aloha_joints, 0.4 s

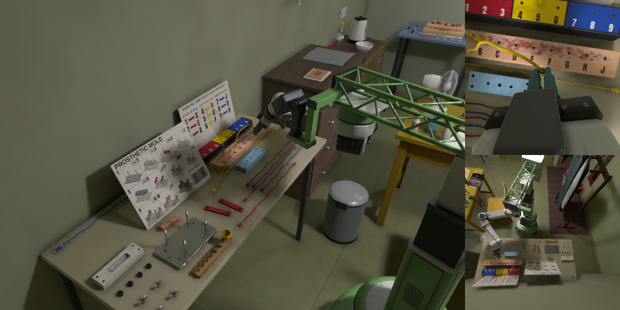R joints 64 91 -103 120 64 -50 31, 894 -44 108, 49 25 -84, 55 -83 7, 11. Torso joints 364. Base. Camera -275 1103 1086, 63 -53 -57, -65 -76 -1
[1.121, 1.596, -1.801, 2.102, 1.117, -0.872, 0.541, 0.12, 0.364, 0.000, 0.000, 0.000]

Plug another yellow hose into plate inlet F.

[1.073, 1.446, -1.798, 2.018, 0.829, -0.929, 0.889, 0.00, 0.362, 0.000, 0.000, 0.000]
